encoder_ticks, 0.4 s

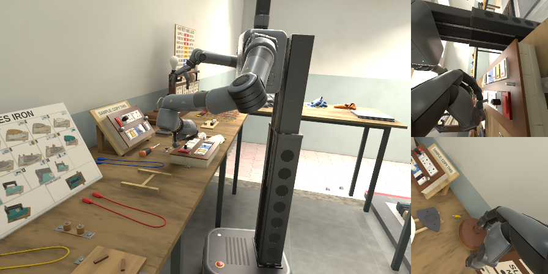R joints -34 70 29 129 70 -59 11, 441 -432 252, 0 0 -100, 99 17 0, 71, tips 16 3 124, 28 91 125, 6 91 125, -13 40 66. L joints 11 67 -40 118 124 -65 -141, 341 114 94, 21 -69 -69, 85 48 -22, 0, tips 17 -35 107, 24 -51 109, 6 -44 68, -13 -41 60. Torso joints 760. Base. Camera 233 1246 463, 2 -95 -30, -100 -4 6
1666,2850,2372,3521,2845,1378,2175,71,16,3,124,28,91,125,6,91,125,-13,40,66,2178,2806,1598,3385,3463,1311,446,0,17,-35,107,24,-51,109,6,-44,68,-13,-41,60,760,0,0,2048

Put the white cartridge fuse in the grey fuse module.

1666,2850,2372,3521,2845,1378,2175,72,17,3,124,27,91,125,6,91,125,-13,40,66,2139,2789,1623,3358,3494,1308,357,0,18,-37,107,24,-48,108,6,-44,68,-14,-41,60,760,0,0,2048
